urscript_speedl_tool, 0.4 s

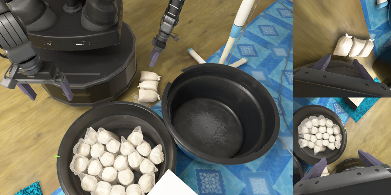R -312 575 382, 0 100 0, -100 0 1, 110. L 32 924 860, -37 88 -31, 0 -33 -94, 76. Camera 1059, 0 84 55, 100 0 0

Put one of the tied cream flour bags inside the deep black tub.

speedl(in_tool([0.000, 0.000, 0.000, 0.00, 0.00, 0.00]), a=5) # right
rq_move(0) # right
speedl(in_tool([0.004, -0.004, 0.016, -0.02, 0.00, -0.03]), a=5) # left
rq_move(79) # left
